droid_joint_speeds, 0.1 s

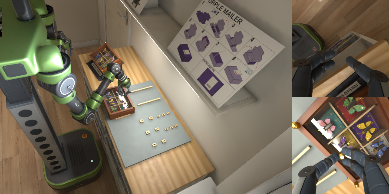R joints -35 9 113 -38 -103 -126, 473 -26 921, 0 0 -100, -82 57 0, 4, tips 0 -11 146, 12 11 147, -12 9 147. L joints 76 -11 133 19 -87 155, 199 539 907, 0 0 -100, 70 71 0, 22, tips 0 20 145, 12 -19 146, -12 -19 147. Torso joints 613. Base. Camera 108 -903 1982, 36 56 -75, 90 -42 11

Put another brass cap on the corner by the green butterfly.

[-0.03, -0.55, 0.65, -0.13, -0.13, 0.11, 1.00, 0.000, 0.000, 0.000, 0.000, 0.000, 0.000, 0.000, 0.000, 0.000, 0.00, 0.00, 0.00, 0.00, 0.00, 0.00, 0.83, 0.000, 0.000, 0.000, 0.000, 0.000, 0.000, 0.000, 0.000, 0.000, 0.000, 0.000, 0.000, 0.00]
